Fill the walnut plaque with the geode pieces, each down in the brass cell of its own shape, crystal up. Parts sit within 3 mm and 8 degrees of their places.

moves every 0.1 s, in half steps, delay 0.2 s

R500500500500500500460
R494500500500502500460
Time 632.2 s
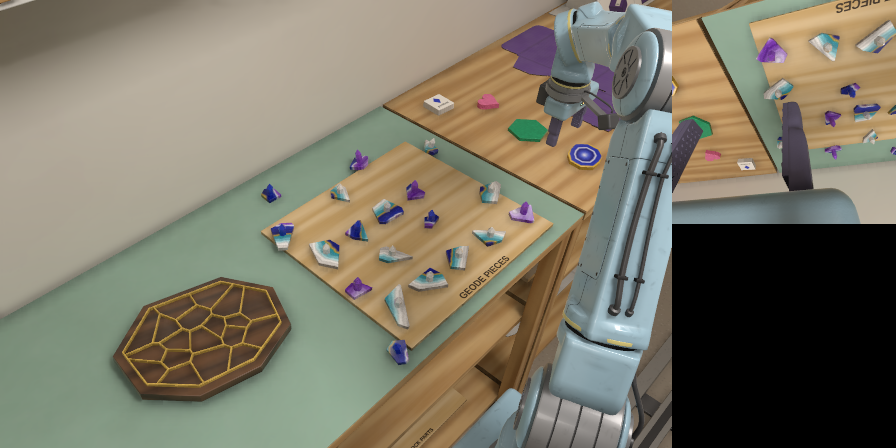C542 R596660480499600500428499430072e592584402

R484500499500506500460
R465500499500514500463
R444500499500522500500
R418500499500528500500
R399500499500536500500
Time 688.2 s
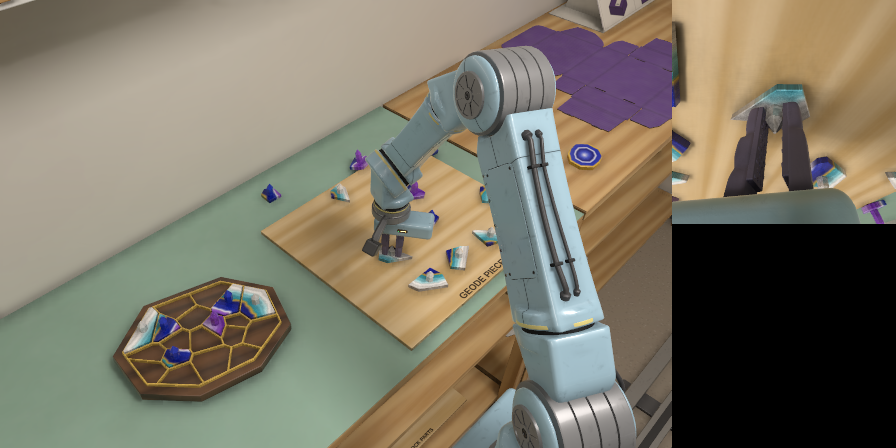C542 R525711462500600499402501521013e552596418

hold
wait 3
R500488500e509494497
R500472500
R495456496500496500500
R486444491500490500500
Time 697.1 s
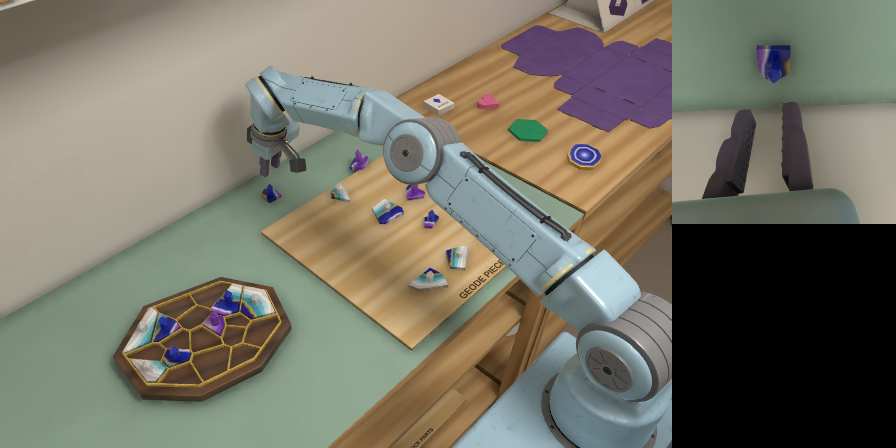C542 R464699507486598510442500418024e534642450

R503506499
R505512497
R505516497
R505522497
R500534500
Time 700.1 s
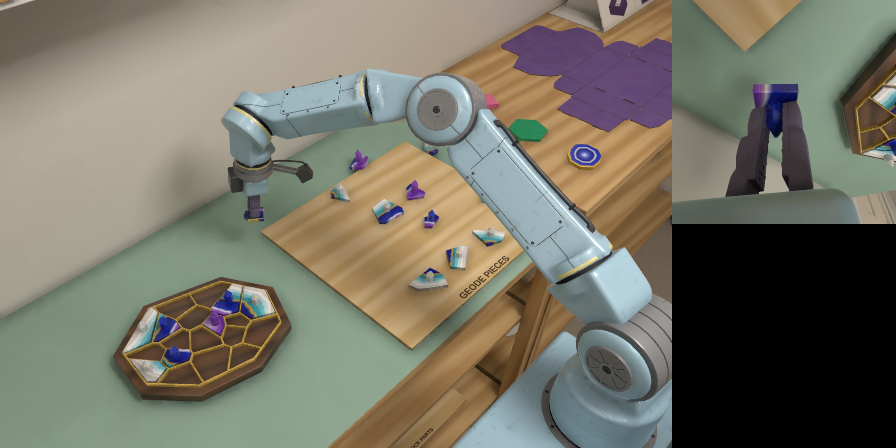C542 R462693466493600498537501407012e540619443

R494500395494428500500
R495502398493430502500
R495502398493430502500
R495502398492430504500e489502488
R494504401492432504500e486508491
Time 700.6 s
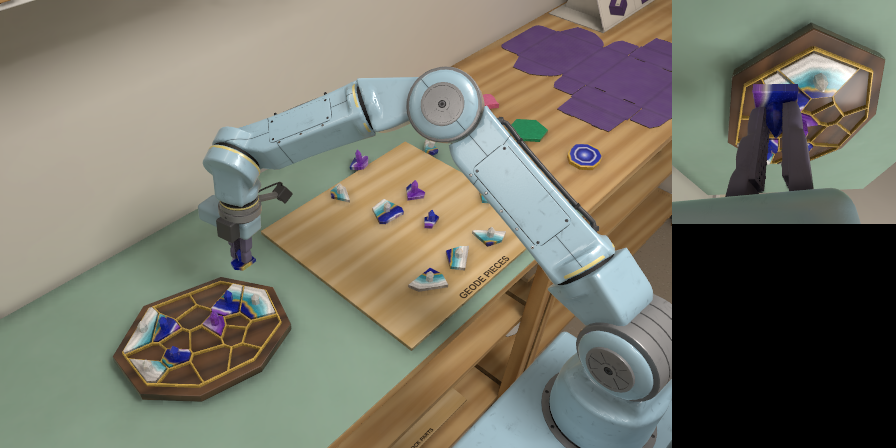C542 R460693437497599489588497452012e539614438

R495510417494442504500
R496514436494456504500
R498514455495470503500
R498510474497482501500
R500506487497492501500
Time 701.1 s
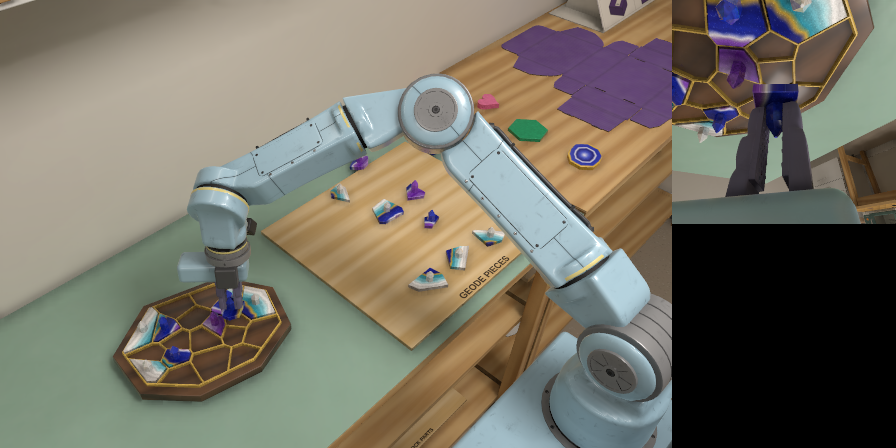C542 R459695415501599483600500505012e535616435

hold
hold
hold
R498510499
R498522499
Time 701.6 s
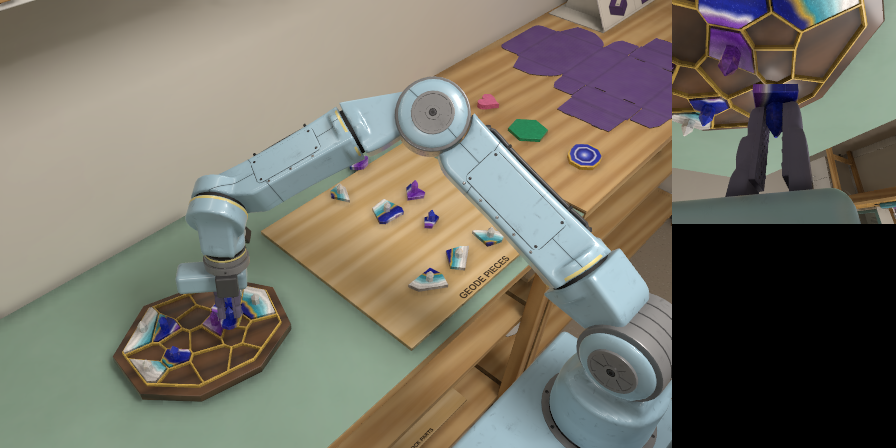C542 R459696412501598482600501510012e534617435

R498534499499502502500
R500538500
R500532500
R498526499
R500518500
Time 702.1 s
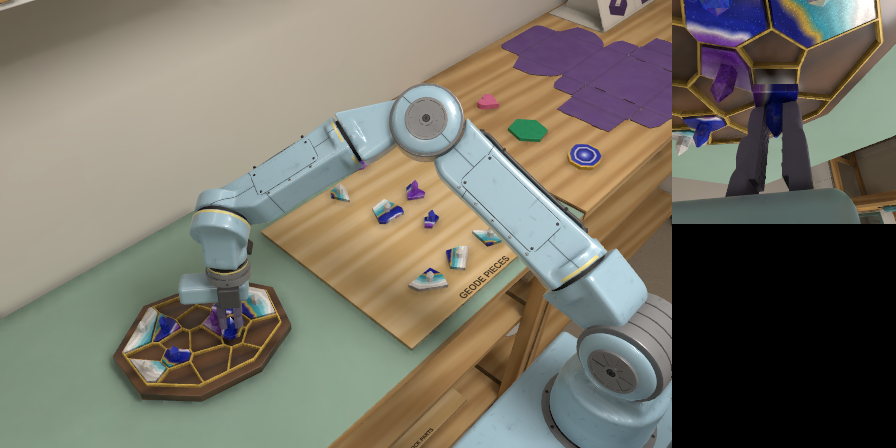C542 R459704412500598481600501509012e533620436

R500512500
R500508500
R500508500500498500510
R500504500500500500506
R500500500
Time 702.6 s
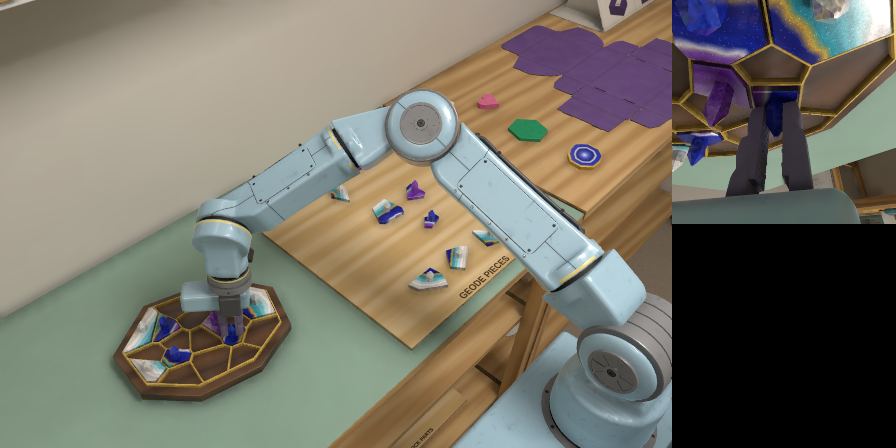C542 R459708412500598481600502509012e531623437

hold
hold
hold
R502488501
R504474501
